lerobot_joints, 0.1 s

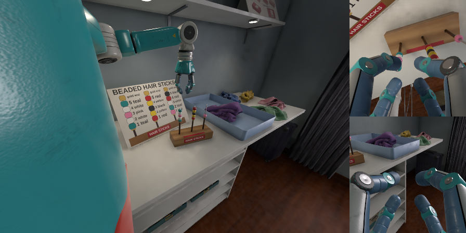R joints 3 29 -71 108 -87 -41 -123, 320 -28 147, 85 53 0, 38 -61 -70, 30, tips 0 -22 123, 22 0 123, 0 21 123, -22 0 123. L joints 32 70 -21 91 -105 100 33, 441 505 261, 1 1 -100, 96 27 1, 25, tips 0 19 123, 19 0 123, 0 -19 123, -19 0 123. Torso joints 565. Base. Head 58 28. Camera 124 78 408, 47 75 -47, 85 -53 0
{"right_j1.pos": 3.4, "right_j2.pos": 28.8, "right_j3.pos": -71.2, "right_j4.pos": 108.1, "right_j5.pos": -87.4, "right_j6.pos": -40.8, "right_j7.pos": -123.2, "right_grip.pos": 23, "right_thumb_x.pos": 0.0, "right_thumb_y.pos": -21.7, "right_thumb_z.pos": 123.1, "right_index_x.pos": 21.5, "right_index_y.pos": 0.0, "right_index_z.pos": 123.0, "right_middle_x.pos": 0.0, "right_middle_y.pos": 21.2, "right_middle_z.pos": 123.2, "right_ring_x.pos": -21.5, "right_ring_y.pos": 0.0, "right_ring_z.pos": 123.0, "left_j1.pos": 31.9, "left_j2.pos": 70.4, "left_j3.pos": -21.2, "left_j4.pos": 90.6, "left_j5.pos": -105.4, "left_j6.pos": 99.5, "left_j7.pos": 32.9, "left_grip.pos": 20, "left_thumb_x.pos": 0.0, "left_thumb_y.pos": 19.4, "left_thumb_z.pos": 122.9, "left_index_x.pos": 19.2, "left_index_y.pos": 0.0, "left_index_z.pos": 122.9, "left_middle_x.pos": 0.0, "left_middle_y.pos": -19.5, "left_middle_z.pos": 122.8, "left_ring_x.pos": -19.5, "left_ring_y.pos": 0.0, "left_ring_z.pos": 122.6, "t1.pos": 565.4, "forward.pos": 0.0, "left.pos": 0.0, "turn_left.pos": 0.0, "pan.pos": 58.1, "tilt.pos": 28.0}

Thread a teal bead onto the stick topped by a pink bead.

{"right_j1.pos": 3.4, "right_j2.pos": 28.8, "right_j3.pos": -71.2, "right_j4.pos": 108.2, "right_j5.pos": -87.3, "right_j6.pos": -40.8, "right_j7.pos": -123.3, "right_grip.pos": 23, "right_thumb_x.pos": 0.0, "right_thumb_y.pos": -21.8, "right_thumb_z.pos": 122.8, "right_index_x.pos": 21.3, "right_index_y.pos": 0.0, "right_index_z.pos": 123.2, "right_middle_x.pos": 0.0, "right_middle_y.pos": 21.5, "right_middle_z.pos": 123.3, "right_ring_x.pos": -21.3, "right_ring_y.pos": 0.0, "right_ring_z.pos": 123.2, "left_j1.pos": 21.0, "left_j2.pos": 78.3, "left_j3.pos": -14.4, "left_j4.pos": 96.9, "left_j5.pos": -99.5, "left_j6.pos": 96.5, "left_j7.pos": 26.9, "left_grip.pos": 20, "left_thumb_x.pos": 0.0, "left_thumb_y.pos": 19.4, "left_thumb_z.pos": 123.0, "left_index_x.pos": 20.0, "left_index_y.pos": 0.0, "left_index_z.pos": 122.9, "left_middle_x.pos": 0.0, "left_middle_y.pos": -19.6, "left_middle_z.pos": 122.8, "left_ring_x.pos": -20.2, "left_ring_y.pos": 0.0, "left_ring_z.pos": 122.6, "t1.pos": 565.4, "forward.pos": -0.1, "left.pos": 0.0, "turn_left.pos": 0.0, "pan.pos": 58.1, "tilt.pos": 28.0}
